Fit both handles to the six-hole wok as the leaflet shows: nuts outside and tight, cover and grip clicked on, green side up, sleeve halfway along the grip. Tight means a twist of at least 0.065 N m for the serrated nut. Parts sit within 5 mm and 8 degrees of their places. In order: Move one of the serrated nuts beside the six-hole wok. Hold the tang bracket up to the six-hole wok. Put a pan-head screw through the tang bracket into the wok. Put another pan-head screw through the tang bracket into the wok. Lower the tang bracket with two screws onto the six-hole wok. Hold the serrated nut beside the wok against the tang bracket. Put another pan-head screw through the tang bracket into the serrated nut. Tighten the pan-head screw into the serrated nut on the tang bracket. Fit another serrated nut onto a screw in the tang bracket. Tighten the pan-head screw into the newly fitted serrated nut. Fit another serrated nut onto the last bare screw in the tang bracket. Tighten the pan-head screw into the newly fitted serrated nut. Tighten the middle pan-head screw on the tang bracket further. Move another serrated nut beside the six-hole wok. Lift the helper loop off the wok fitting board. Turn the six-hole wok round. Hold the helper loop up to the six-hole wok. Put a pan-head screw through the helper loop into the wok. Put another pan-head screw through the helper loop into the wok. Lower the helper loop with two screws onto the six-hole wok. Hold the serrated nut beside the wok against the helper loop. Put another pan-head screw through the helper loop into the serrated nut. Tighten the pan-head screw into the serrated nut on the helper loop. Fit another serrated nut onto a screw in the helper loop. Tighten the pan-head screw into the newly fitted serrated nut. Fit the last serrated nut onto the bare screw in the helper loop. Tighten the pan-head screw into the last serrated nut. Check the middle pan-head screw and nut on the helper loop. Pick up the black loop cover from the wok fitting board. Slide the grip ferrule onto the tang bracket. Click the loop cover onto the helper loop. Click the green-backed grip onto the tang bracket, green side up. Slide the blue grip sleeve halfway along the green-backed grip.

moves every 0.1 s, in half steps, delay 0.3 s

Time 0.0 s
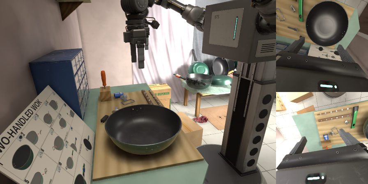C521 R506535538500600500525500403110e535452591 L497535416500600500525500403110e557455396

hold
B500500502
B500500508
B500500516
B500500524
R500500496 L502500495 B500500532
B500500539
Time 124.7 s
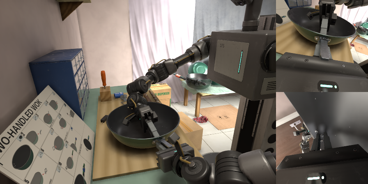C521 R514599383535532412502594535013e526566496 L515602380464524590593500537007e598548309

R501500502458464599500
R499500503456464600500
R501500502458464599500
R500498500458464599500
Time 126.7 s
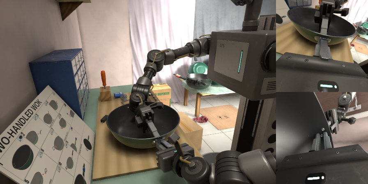C521 R514599382536532412503406467013e521547494 L515602380464524590593500537007e598548309

R502500499501500497500
R502500499514512467500
R502500499530526431500
R502500499539534407500
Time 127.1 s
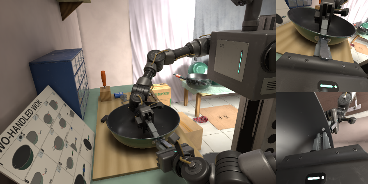C521 R514600383536532412502406467008e521548494 L515602380464524590593500537007e598548309

R502498499541536402500
R500498500541536402500
R500498500542536399500
R502498499541536402500
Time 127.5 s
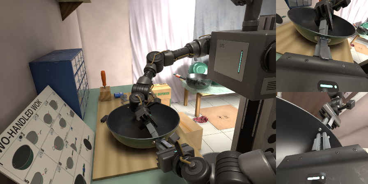C521 R514600383535532412453425454008e521550496 L515602380464524590593500537007e598548309

R502498499542536399500
R500498500542536399500
R500500500540536400500
R499498498541536402500
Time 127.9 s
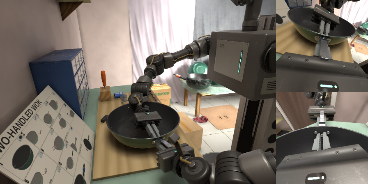C521 R514600383535532412412480457008e521554498 L515601380464524590593500537007e598548309

R500498500541536402500
R500498500541536402500
R500500500541536402500
R500500500542536399500
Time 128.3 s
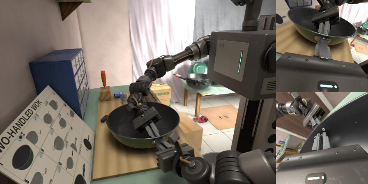C521 R514600383536532412421561490008e523559498 L515601380464524590593500538007e598548309

R499498498541536404500
R499498498529526434500
R500500500513512470500 L501500502
R500500500
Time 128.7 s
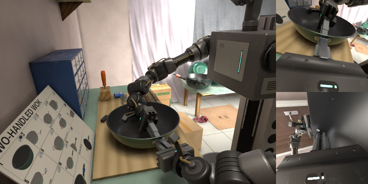C521 R514600383536532412482595527008e525564497 L515601380464524590593500538007e598548309

hold
hold
R500500500498500501510
R500500500498500501505
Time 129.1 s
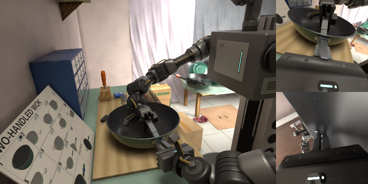C521 R514600383536532412505593536008e526566496 L515602380464524590593500537007e598548309

hold
hold
R500500500
R499498503
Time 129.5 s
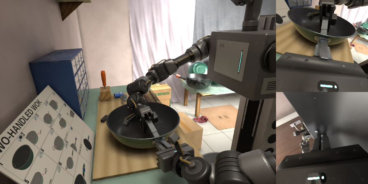C521 R514599382536532412504593535015e526566496 L515602380464524590593500537007e598548309

R496498506498498505500
R496498506486488535500
R497498503469474572500
R501498502460466594500
R503498501458464599500
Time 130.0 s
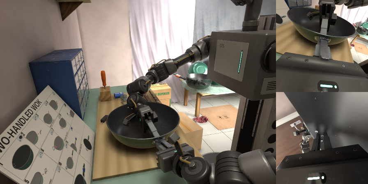C521 R514599383536532412503594535013e526566496 L515602380464524590593500537007e598548309

R500500500458464599500
R500500500458464601500
R498500501458464599500
R501498502458464599500
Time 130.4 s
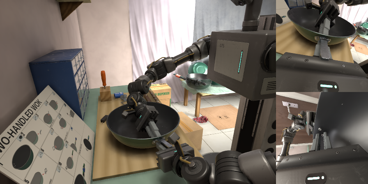C521 R514599383536532412445583508013e523562499 L515602380464524590593500537007e598548309

R501500502458464599500
R500500500458464599500
R500500500458464599500
R500500500458464599500
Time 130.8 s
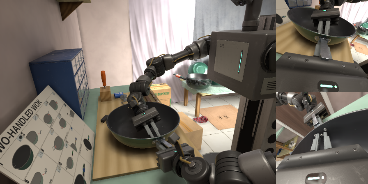C521 R513599383536532412409534476013e522557499 L515602380464524590593500537007e598548309

R500500500458464599500
R500500500458464599500
R500498500458464599500
R501500502460466595500
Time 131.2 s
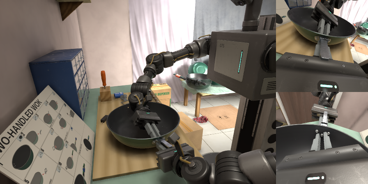C521 R514599383535532412427451453013e521552498 L515602380464524590593500537007e598548309

R501500497474478563500
R502502495488490526500
R504502494
hold
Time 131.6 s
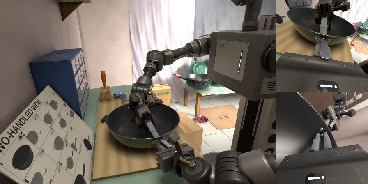C521 R514599383536532412481410460013e521548496 L515602380464524590593500537007e598548309

hold
R502500499502500499487
hold
R502500499500500500500
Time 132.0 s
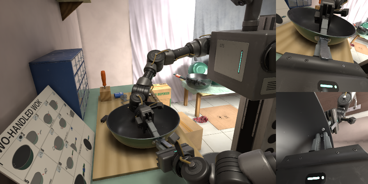C521 R514600383536531412502405467013e521548494 L515602380464524590593500537007e598548309

hold
hold
hold
R500498500502502495500
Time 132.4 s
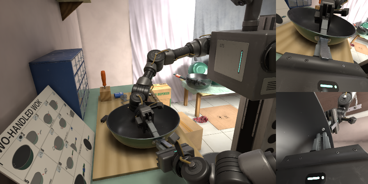C521 R514600382536532412502406467008e521547494 L515602380464524590593500537007e598548309

R500498500514512465500
R500498500531526428500
R500500500539534407500
R502498499541536402500
R500498500541536402500
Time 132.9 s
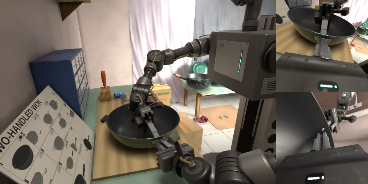C521 R514600382536532412493407463008e521548495 L515602380464524590593500537007e598548309

R500498500542538399500
R500498500540536400500
R500498500541536402500
R500498500541536402500
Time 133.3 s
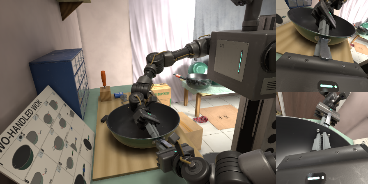C521 R514600382536532412430448452008e521552497 L515601380464524590593500537007e598548309

R500498500542538401500
R500500500542538399500
R500500500540536400500
R500500500541536402500
